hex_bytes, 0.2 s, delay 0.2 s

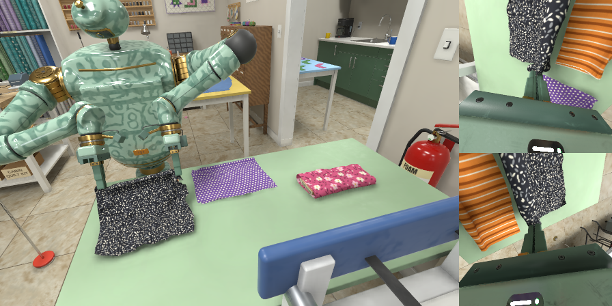R -413 416 543, 10 90 -42, 21 -43 -88, 2. L -189 419 600, 11 90 -42, -22 44 87, 2. Base. Camera 1338, -3 51 86, 100 5 0

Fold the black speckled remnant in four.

8057F4809800800800F86800800800800800800F84800800800
